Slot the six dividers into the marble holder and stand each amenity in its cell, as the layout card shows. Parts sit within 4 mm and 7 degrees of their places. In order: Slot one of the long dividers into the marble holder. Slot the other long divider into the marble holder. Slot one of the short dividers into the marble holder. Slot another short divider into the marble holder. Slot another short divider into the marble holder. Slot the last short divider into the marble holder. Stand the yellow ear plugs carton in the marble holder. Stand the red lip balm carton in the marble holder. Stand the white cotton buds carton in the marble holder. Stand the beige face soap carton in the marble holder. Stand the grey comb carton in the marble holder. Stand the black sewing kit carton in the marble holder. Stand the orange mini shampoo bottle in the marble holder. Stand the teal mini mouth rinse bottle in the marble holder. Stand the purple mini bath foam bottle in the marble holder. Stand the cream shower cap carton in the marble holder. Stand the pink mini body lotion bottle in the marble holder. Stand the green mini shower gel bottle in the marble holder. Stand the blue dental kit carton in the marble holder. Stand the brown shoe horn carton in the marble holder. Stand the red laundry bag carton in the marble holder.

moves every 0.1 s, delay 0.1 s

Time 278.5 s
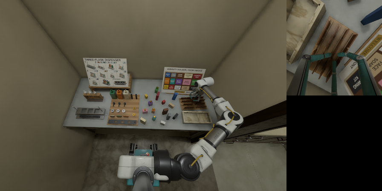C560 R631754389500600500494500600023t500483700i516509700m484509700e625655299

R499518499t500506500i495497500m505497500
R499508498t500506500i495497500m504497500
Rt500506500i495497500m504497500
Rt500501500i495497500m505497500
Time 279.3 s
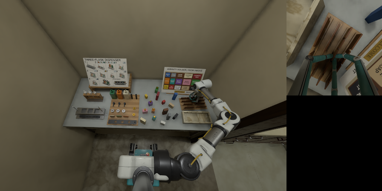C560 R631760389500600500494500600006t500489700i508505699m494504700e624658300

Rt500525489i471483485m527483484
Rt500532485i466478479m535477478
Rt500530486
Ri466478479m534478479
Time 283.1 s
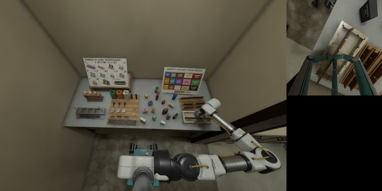C560 R628751337504600500503500600000t500493699i503505699m496504699e643654250

R498502500
R498502500
R498502500
hold
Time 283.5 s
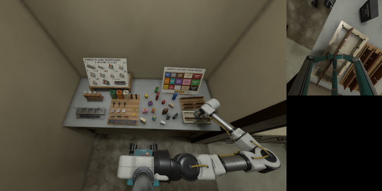C560 R628752337504600500503500600000t500493699i503504699m496504699e643654250

R499501501
R500501500
R500501499
R500500498
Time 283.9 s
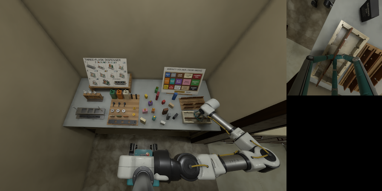C560 R628753338504600500503500600000t500493699i503504699m496504699e643654251

hold
hold
hold
R499499498501500500500
hold
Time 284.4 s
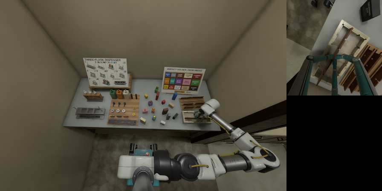C560 R628754337504600500503500600000t500493699i503504699m496504699e643654251

R499503498501500501500
R500507498501500502500
R500511499501500503500
R501511499500500503500
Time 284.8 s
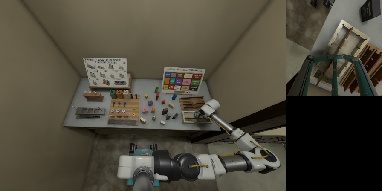C560 R628755337503600501502499600000t500493699i503505699m496505699e643654250

R500508499
R500503499500500501500
hold
hold
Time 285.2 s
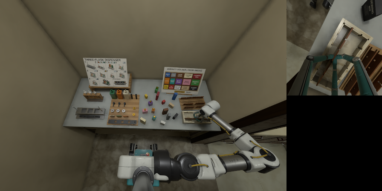C560 R629758337500600501502499600000t500493699i503505698m496504699e643655250

Rt500522490i474483485m526483485
Rt500508497i491494496m509494496
Rt500499500i501500500m499500500
Rt500499500i501500500m499500500
Rt500499500i501500500m499500500
Rt500498500i501500500m499500500
Rt500495500i506502500m494502500
Rt500489500i512505500m488505500
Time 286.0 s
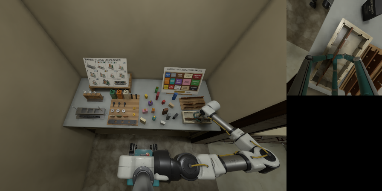C560 R629758337500600501502499600006t500490699i506506699m494506699e643655250

Rt500493500i511504500m489504500
R498499499i506502500m495502500
R498496500i501500500
R498485502
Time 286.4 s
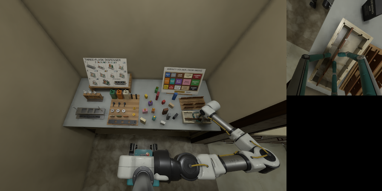C560 R629758337500600501502499600028t500481699i518511699m482511699e643655250

R499473509t500499500m500499500
R500468529500499502500i500499500
R501470551499498503500e495494545
R500480572499497505500e488493570
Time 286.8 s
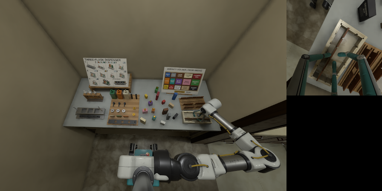C560 R629752341500600502502498600028t500480699i517510699m482510699e643654252

R501489583499497506500e481492581
R501496587499496507500e471496589
R502499587500496507500e463502589
R500502581500497506500e456508585
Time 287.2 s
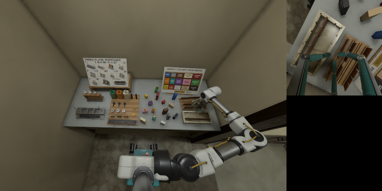C560 R629748365493600499499500600028t500480699i517510699m482510699e637652276

R500507573501497505500e449514582
R500511560501498503500
R499516543
R499516524
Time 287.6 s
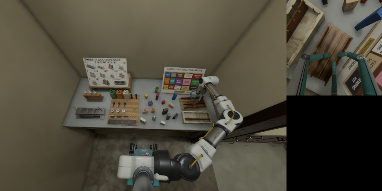C560 R629750391485599498495501600028t500480699i517510699m482510699e622654303

R499510510
hold
R500500499
hold
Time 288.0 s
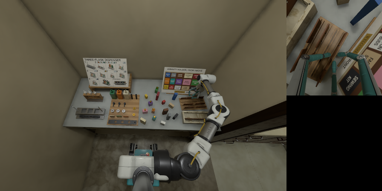C560 R629754397485599499495501600028t500480699i517510699m482510699e614659311

hold
hold
hold
R498506499t500501500i498499500m502499500
R498513500t500504500i496498500m504498500
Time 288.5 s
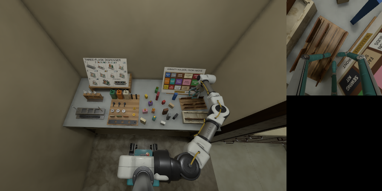C560 R630755398485599499495500600028t500480699i517510699m482510699e614659312

R497516500m504498500
R498512499t500504500i496498500m504498500
R499506497t500504500i496498500m504498500
Ri496498500m504498500
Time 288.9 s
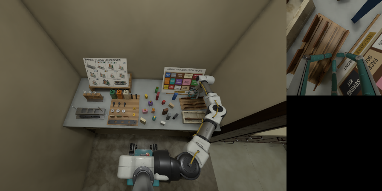C560 R629760398485599499495500600018t500484699i513508699m487508699e612662313

Rt500504500i496498500m504498500
R498498497t500504500i496498500m504498500
Ri496498500m504498500
R498498497t500499500i496497500m504497500
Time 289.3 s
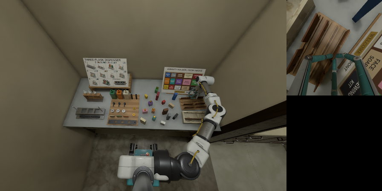C560 R630760398485599499495500600008t500489699i508505699m492505699e612662313

Ri501500500m504497500
Rt500501500i500499500m501499500
Rt500513496i486492494m513492493
Rt500523491i472484486m526484485
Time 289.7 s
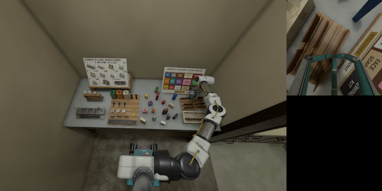C560 R629760398485599499495500600005t500488699i507504700m495504700e612662313

Rt500529486i464479478m535479478
hold
hold
Rt500527488
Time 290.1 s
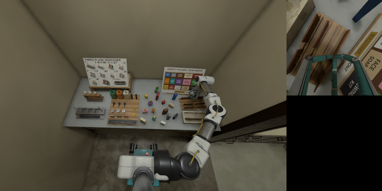C560 R629760398485599499495500600000t500492698i504504699m497503699e612662313

R498497497
hold
hold
R498498497
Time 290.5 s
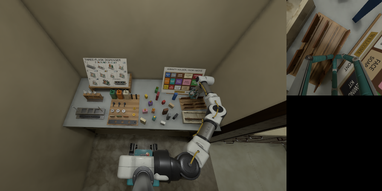C560 R629760398485599499495500600000t500492698i504504699m497504699e612662313

hold
hold
hold
R498490497
R498482496
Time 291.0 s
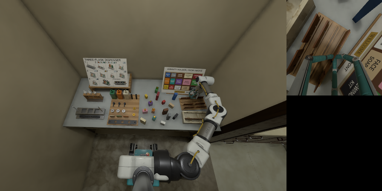C560 R629760398485599499495500600000t500492698i504504699m497504699e613662313

R499466492
R500455486500497500500e518478483
R501453478500481500500e519476482
R502457471500462500500e517479482
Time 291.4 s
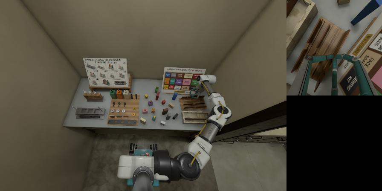C560 R629752396486599499494500600000t500492698i504504699m497504699e617657308

R502468468500448500500e515487481
R502476467500441500500e514492481
R502484467500439500500e513495481
R502488468501439500500e514496480
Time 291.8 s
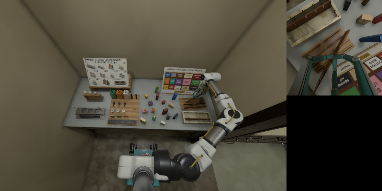C560 R631740386488599493447500585000t500492698i504504699m497504699e624651301

R501492468501439500500e514497480
R501494469501439500500
R501496469500438500500
R501497469500438500500
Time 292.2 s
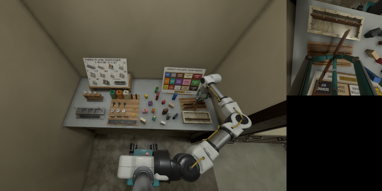C560 R632738376495599488405499530000t500492698i504504699m497504699e630649293

R501499468500439500500
R502499467501439501500e516501467
R502501466501439501500e516501463
R502502466500439501500e515501461
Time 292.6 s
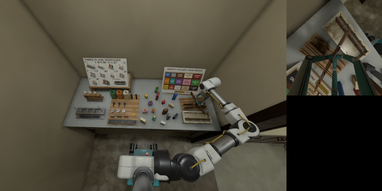C560 R634738366504599488408499461000t500492698i504504699m497504699e635650283

R502504464500439501500e514504458
R502507463500440501500
R503513462500445501500
R503520463500454501500
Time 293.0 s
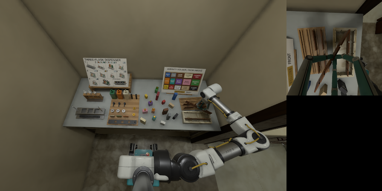C560 R635739355509599494455499411000t500492698i504504699m497504699e640651269

R502522473500469501500
R500521483
R499514493
hold
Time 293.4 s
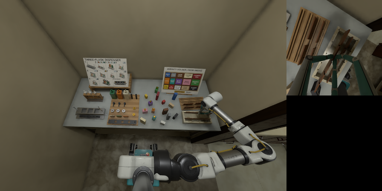C560 R636746346510599498496499400000t500492698i504504699m497504699e642653259

R499501499
hold
hold
hold
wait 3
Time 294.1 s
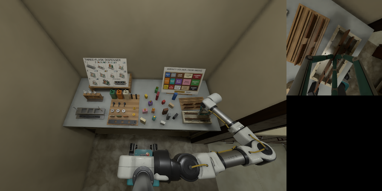C560 R636748345510600498497498400000t500492698i504504699m497504699e642653258

R499499500
hold
R499499500
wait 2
R499501500498500500500
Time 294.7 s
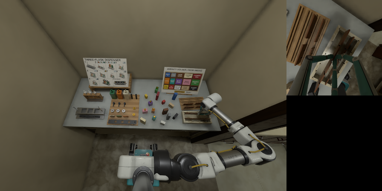C560 R636748346510600498497498400000t500492698i504504699m497504699e642653258

R499503501496501500500
R498505501496501500500
R499504501
R499502500
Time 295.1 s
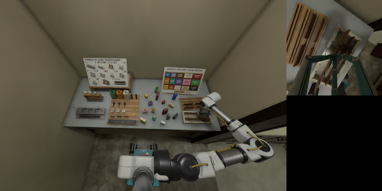C560 R636750346510599494496495400000t500492698i504504699m497504699e642653261

R499501500
R499501501
R499502501
R500502500
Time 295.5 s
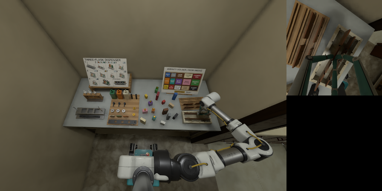C560 R636751346510599494496494400000t500492698i504504699m497504699e641654262

R501503499
R501504499
R501505498
R501506498
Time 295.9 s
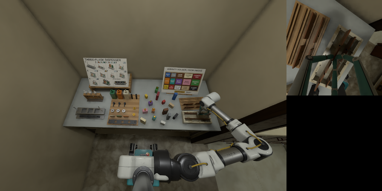C560 R637751347510599494496495400000t500492697i503504698m497504699e642654263

R501506497
R500507496499500500500
R500507496
R499508497
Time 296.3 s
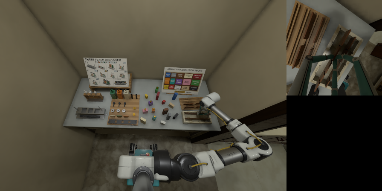C560 R638752347510599494496495400000t500493697i503504698m497504699e643654263

R499508498
hold
hold
hold
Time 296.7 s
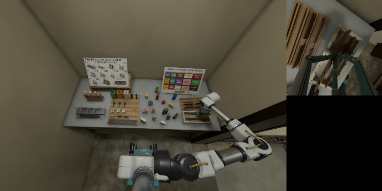C560 R638752347510599494496495400000t500494697i503505698m497505699e643654264

R499500498
R499494498
R499493498
hold
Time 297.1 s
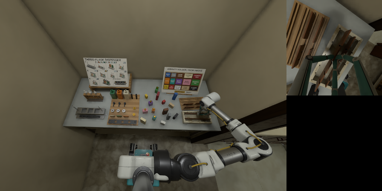C560 R637751346510599494496494400000t500493697i503505699m497505699e642654263

R498495498500500499500
R498496499
hold
hold
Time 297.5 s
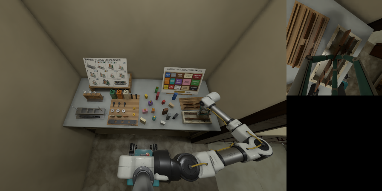C560 R637750346510599493496494400000t500493697i503505699m497504699e642654262

R499496499498499502500
R499494500496499505500
R498494501496499505500
R498496500
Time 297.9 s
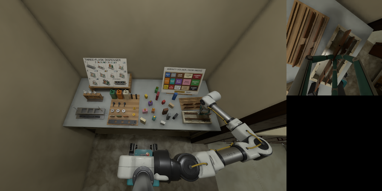C560 R636749346507599491497491400000t500493697i503505699m497504699e641653263

hold
R499498498
hold
hold
hold
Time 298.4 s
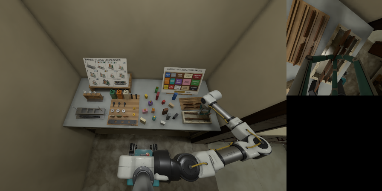C560 R636749346506599490497490401000t500493697i503505699m497504699e641653265

R499501498499500499500
R500503497499501499500
R500504497499501499500
R499503498
R499502500
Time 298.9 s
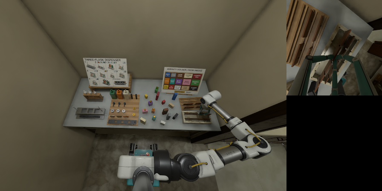C560 R636750346506599488497489401000t500493697i503505699m497504699e641653265

R499502501
R499502501
R499502501
R500502500
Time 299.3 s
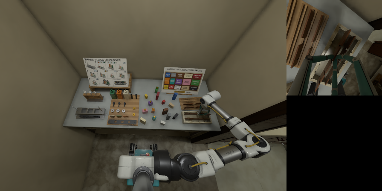C560 R637751346506599488496488401000t500493697i503505699m497504699e641654266

R500502499
R500503499
R501503498
R500503498
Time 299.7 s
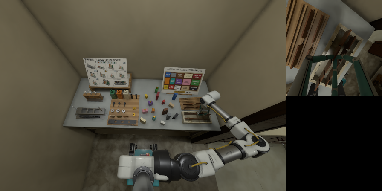C560 R637752346506599488496489401000t500493697i503505699m497504699e641654266

R500502497
R500502497
R500502497
R499501498
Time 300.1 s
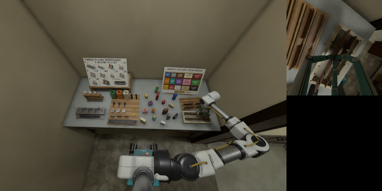C560 R637754346506599488496489401000t500493697i503505699m497504699e641654266

R498501499
R498500500500500499500
hold
hold
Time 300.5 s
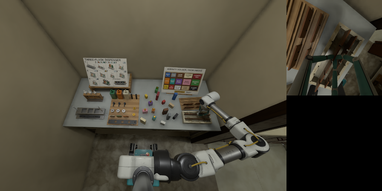C560 R637754346507599488496488401000t500493697i503505699m497504699e641654266

R499498499
hold
hold
hold
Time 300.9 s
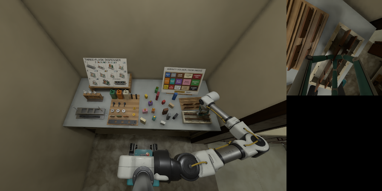C560 R637754346507599488496488401000t500493697i503505699m497504699e641654267

R499499499
R499502499
R498506499500500499500e499499505
R498510499500500498500
R498511500500500497500
